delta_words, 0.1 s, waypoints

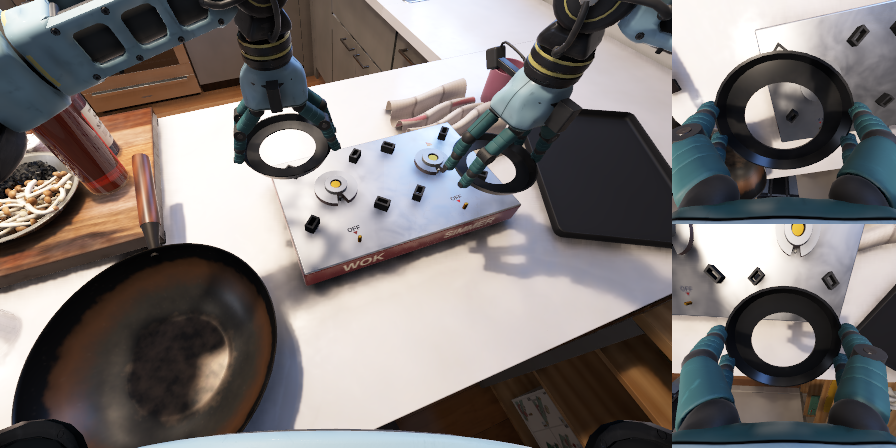R 238 323 343, -3 100 3, 92 1 40, 112, tips 18 -67 131, 19 64 131, -19 66 131, -19 -66 131. L -77 322 376, 3 100 2, 99 -3 16, 112, tips 19 73 126, 19 -73 126, -19 -73 126, -19 73 126. Base. Head 0 55. Camera 523, 0 82 57, 100 0 0

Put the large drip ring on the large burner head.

R right 0 close 13t498513504i502478505m502478505r502519505 L right 20 down 10 away 10 tipaway 0t499464508i502556505m502559505r502447506 B500500499 E502499
